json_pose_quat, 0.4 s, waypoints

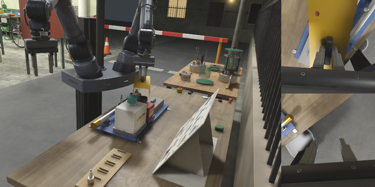R 351 -540 336, 0 0 -100, -17 -99 0, 48. L 409 -32 240, 0 1 -100, -73 -68 -1, 14. Base. Camera 1231 -898 592, -65 68 -35, 70 71 7
{"right": {"position": [0.351, -0.540, 0.336], "rotation": [0.001, -0.996, 0.087, -0.001], "gripper": 0.048}, "left": {"position": [0.409, -0.032, 0.240], "rotation": [0.004, -0.918, 0.397, 0.002], "gripper": 0.014}, "base": [0.000, 0.000, 0.000]}

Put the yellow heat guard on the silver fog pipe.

{"left": {"position": [0.346, -0.113, 0.207], "rotation": [0.000, -0.826, 0.563, 0.000], "gripper": 0.008}}
